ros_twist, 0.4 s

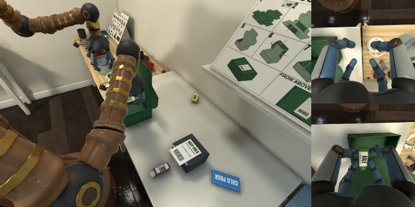R 517 -17 146, 0 22 -98, 70 70 16, 39, tips 0 -29 178, 31 1 178, 1 30 178, -29 -1 178. L 475 323 177, 0 0 -100, -71 70 0, 70, tips 0 45 179, 45 0 179, 0 -45 179, -44 0 179. Base. Camera 367 -547 651, 36 62 -70, 88 -47 3

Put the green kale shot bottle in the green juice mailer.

right_twist: {linear: {x: 0.006, y: 0.245, z: -0.027}, angular: {x: 0.05, y: 0.02, z: -0.01}}
right_gripper: {position: 0.024}
right_thumb: {thumb_x: 0.000, thumb_y: 0.000, thumb_z: 0.000}
right_index: {index_x: 0.000, index_y: 0.000, index_z: 0.000}
right_middle: {middle_x: -0.003, middle_y: 0.000, middle_z: -0.002}
right_ring: {ring_x: 0.000, ring_y: 0.000, ring_z: 0.000}
left_twist: {linear: {x: 0.000, y: 0.000, z: 0.000}, angular: {x: 0.00, y: 0.00, z: 0.00}}
left_gripper: {position: 0.070}
left_thumb: {thumb_x: 0.000, thumb_y: 0.000, thumb_z: 0.000}
left_index: {index_x: 0.000, index_y: 0.000, index_z: 0.000}
left_middle: {middle_x: 0.000, middle_y: 0.000, middle_z: 0.000}
left_ring: {ring_x: 0.000, ring_y: 0.000, ring_z: 0.000}
cmd_vel: {linear: {x: 0.000, y: 0.000}, angular: {z: 0.000}}
